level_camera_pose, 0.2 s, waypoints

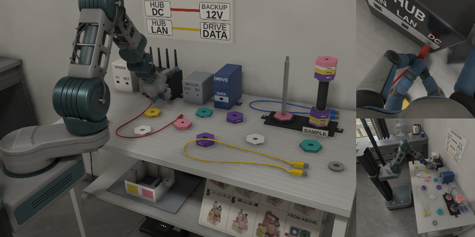R -111 605 1346, 18 77 61, 80 24 -54, 0, tips 0 -7 157, 125 0 137, 0 10 157, 10 0 140. Base. Camera 1442, -3 47 88, 100 7 0
R472651587518577561580524446000t500500500i500500500m500500500r500500500 B500500500

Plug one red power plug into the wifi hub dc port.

R472651586t500508496m500490493r491500509 B500500499
